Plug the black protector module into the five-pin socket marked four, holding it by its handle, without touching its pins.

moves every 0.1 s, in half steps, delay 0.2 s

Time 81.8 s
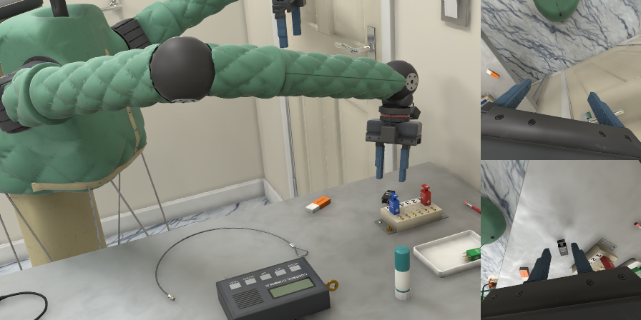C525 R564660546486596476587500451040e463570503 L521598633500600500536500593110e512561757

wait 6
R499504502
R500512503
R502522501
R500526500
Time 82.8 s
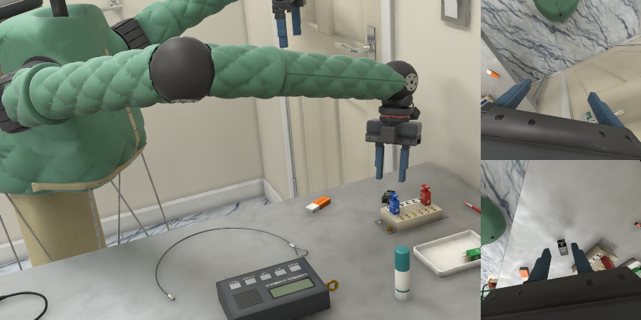C525 R564662547486596476587500451040e464571503 L521598633500600500536500593110e512561757

R500524500e517524517
R498516499
R498510499
R497504498500502500500
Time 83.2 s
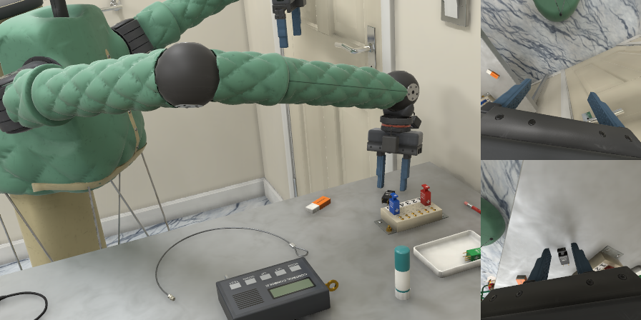C525 R565667547486596476587500451040e465574504 L521598633500600500536500593110e512561757

hold
R497498500
R497498500500500500460
hold
hold
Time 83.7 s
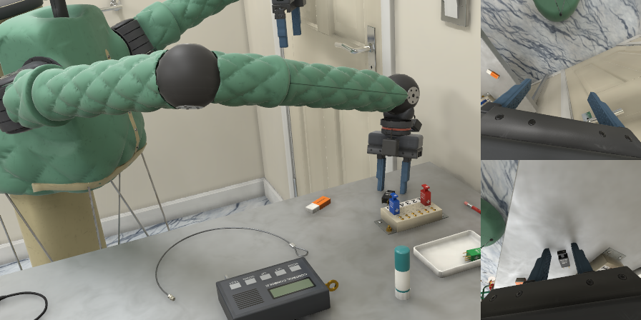C525 R565668547486596476587500451040e465574505 L521598633500600500536500593110e512561757

hold
hold
hold
R498496499
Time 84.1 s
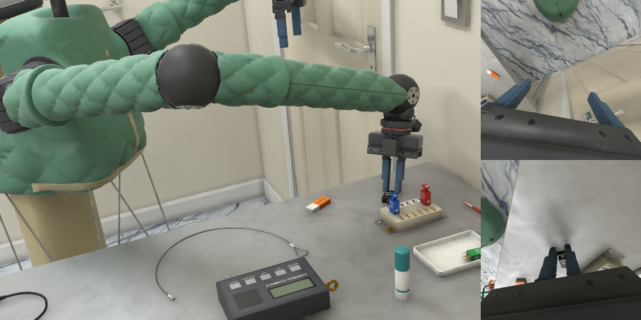C525 R565669547486596476587500451016e465574505 L521598633500600500536500593110e512561757

R498484499
R498470499502498497500
R500456500506496485500
R503448500510496473500
R506450499513494465500
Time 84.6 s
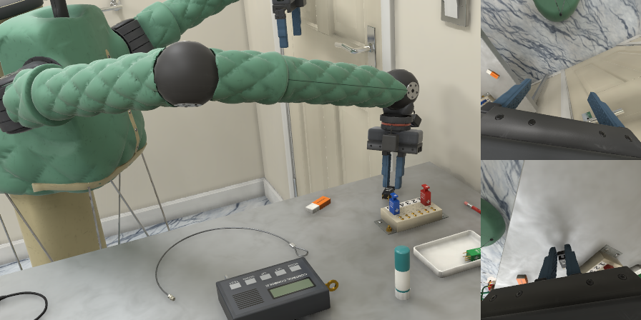C525 R565663547491597477588497452016e462571502 L521598633500600500536500593110e512561757

R507458497513492465500
R505470496510494473500
R501480498508496481500 L498498499
R500490500505498489500
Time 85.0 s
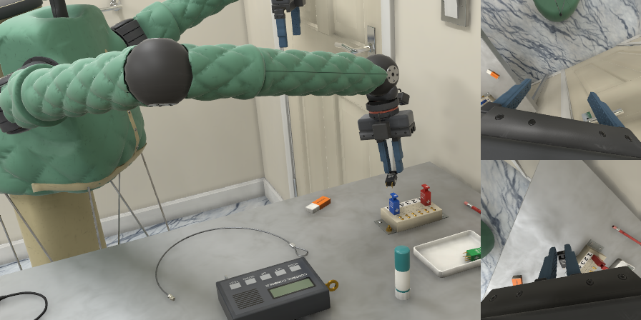C525 R567654546515598486587480455016e453567491 L521598633500600500536500593110e511561758

hold
hold
R497494493507508487500
R498488489515516476500e475512470
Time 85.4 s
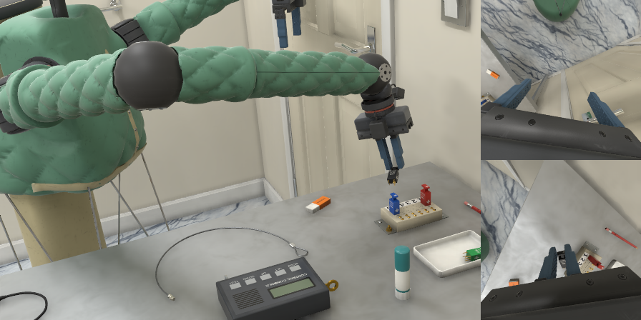C525 R567654547520597488586477455016e451567489 L521598633500600500536500593110e511561757

R494484484518518471500e466516461
R496482485518518471500e465518463 L497496498
R498484486520516472500e465526463
R498484486521516471500e465528463
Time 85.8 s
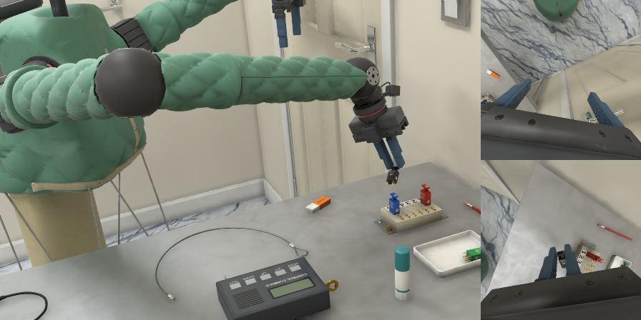C525 R567651544538592496574467441016e442568480 L521598633500600500536500593110e512561757

R497484483523516472500e462528463
R496482485524514473500
R496482485524514473500 L496496499
R494480484527514473500
